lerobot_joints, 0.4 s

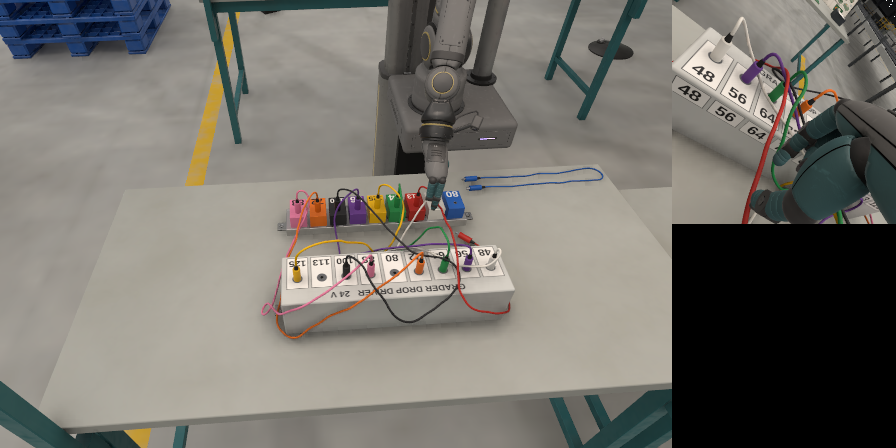R joints -7 7 -24 133 92 4 -90, 457 -101 148, 8 1 -100, 96 -29 7, 16, tips 13 19 104, 13 57 106, 6 36 61. Torso joints 582. Base. Camera 1086 -338 748, -69 4 -72, 7 100 -1
{"j1.pos": -6.7, "j2.pos": 6.5, "j3.pos": -24.3, "j4.pos": 133.1, "j5.pos": 92.0, "j6.pos": 4.3, "j7.pos": -89.7, "grip.pos": 19, "thumb_x.pos": 13.0, "thumb_y.pos": 18.8, "thumb_z.pos": 104.1, "index_x.pos": 13.2, "index_y.pos": 57.5, "index_z.pos": 105.6, "middle_x.pos": 5.7, "middle_y.pos": 36.5, "middle_z.pos": 61.5, "t1.pos": 582.2, "forward.pos": 0.0, "left.pos": 0.0, "turn_left.pos": 0.0}

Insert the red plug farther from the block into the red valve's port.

{"j1.pos": -17.1, "j2.pos": 19.0, "j3.pos": -11.7, "j4.pos": 115.4, "j5.pos": 114.1, "j6.pos": -31.9, "j7.pos": -97.6, "grip.pos": 18, "thumb_x.pos": 12.9, "thumb_y.pos": 20.2, "thumb_z.pos": 104.6, "index_x.pos": 13.2, "index_y.pos": 57.5, "index_z.pos": 105.6, "middle_x.pos": 5.7, "middle_y.pos": 36.7, "middle_z.pos": 62.2, "t1.pos": 582.2, "forward.pos": 0.0, "left.pos": 0.1, "turn_left.pos": 0.0}
